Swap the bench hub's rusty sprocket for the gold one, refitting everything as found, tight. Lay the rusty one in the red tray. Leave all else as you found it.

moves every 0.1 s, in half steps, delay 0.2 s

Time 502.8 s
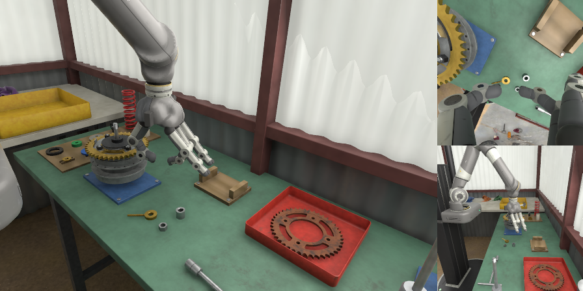C526 R469594408500600500597500478031t500472658i530617663m500526660r470623659e402453386

R542576467i500505496
R525570480i500504497
R510554491
R501528498i500505496
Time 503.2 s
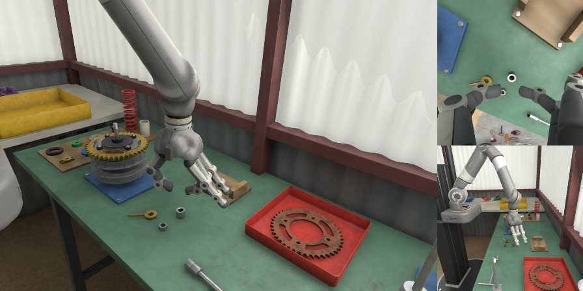C526 R480610400499600499597500478031t500472658i530618663m500526660r470623659e418462394

Ri500504496
R499500502
Ri500503497
R500502500i500503497
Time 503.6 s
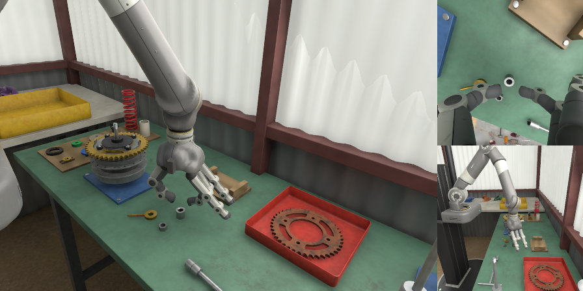C526 R481615399500600500597500478031t500472658i530622660m500526660r470623659e424466397

R500514500
R500528500
R500532500i500503497
R500530500
